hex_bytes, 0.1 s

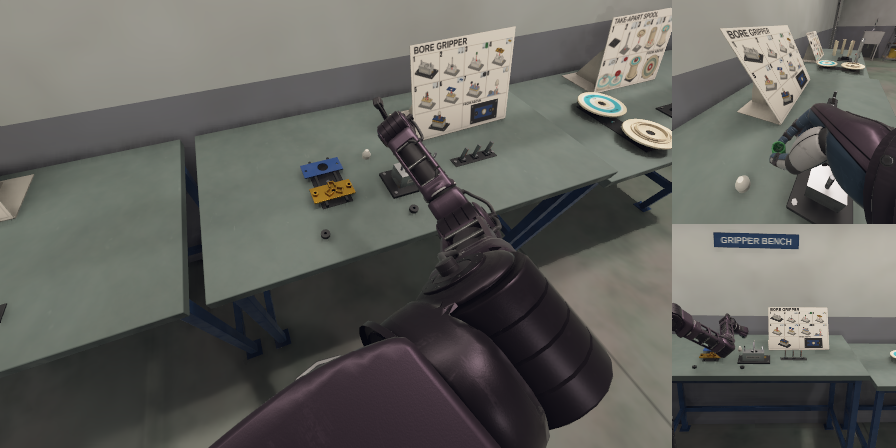R 161 475 638, -29 75 59, 90 0 44, 6, tips 13 27 105, 13 53 105, 6 38 53, -8 35 47, -18 35 43. Base. Camera 618, 0 83 56, 100 0 0

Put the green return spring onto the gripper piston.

7B88A57157D2803837FFF800800800800800800800800800800800800800800800800800800
